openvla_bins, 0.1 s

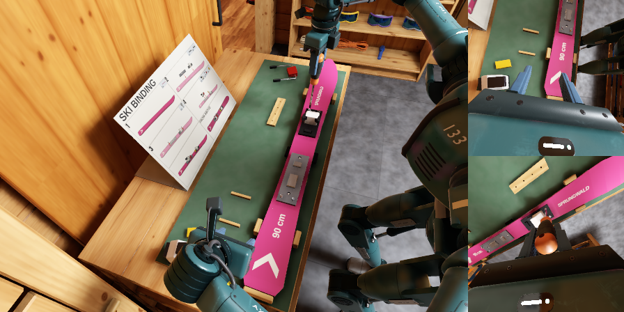R 245 -265 870, 7 62 78, 62 -64 46, 33. L 3 172 606, 30 5 95, 92 26 -30, 56. Base. Camera 745, -7 -63 -77

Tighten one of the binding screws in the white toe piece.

128 128 128 124 102 95 0 128 128 128 128 128 128 130 128 128 128
